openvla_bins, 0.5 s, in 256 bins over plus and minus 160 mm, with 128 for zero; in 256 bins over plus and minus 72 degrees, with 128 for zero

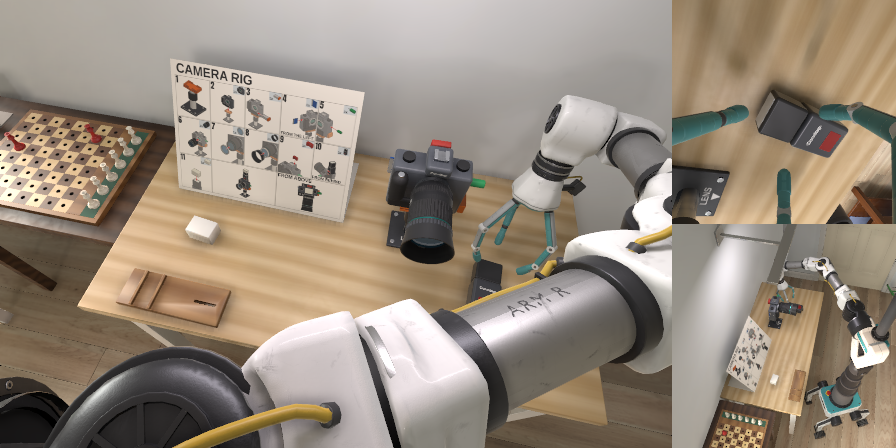R 335 64 774, -13 75 65, -31 59 -75, 82, tips 0 -48 200, 41 23 199, -41 24 200. Base. Camera 767, 2 -53 -85

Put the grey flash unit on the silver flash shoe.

124 146 143 128 128 126 120 128 128 128 128 128 128 128 128 128 128 128 128
